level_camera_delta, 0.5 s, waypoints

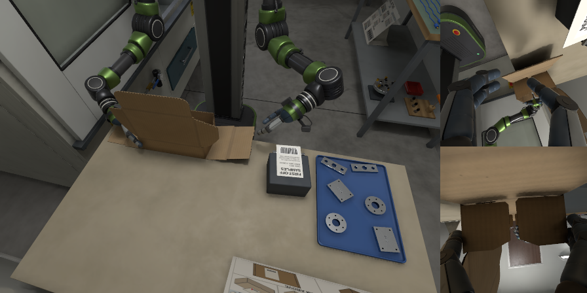R -288 623 543, 90 41 -17, 19 -1 98, 126, tips 0 -91 135, 12 89 137, -12 90 137. L 129 595 495, -63 77 9, -50 -31 -81, 44, tips 0 31 146, 12 -30 147, -12 -30 146. Base. Camera 1472, -4 82 58, 100 4 0

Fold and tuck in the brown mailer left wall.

R500500500500500500500t500501501i500500500m500498501 L498550500512494502501t500500500i500500500m500500500 B500500500
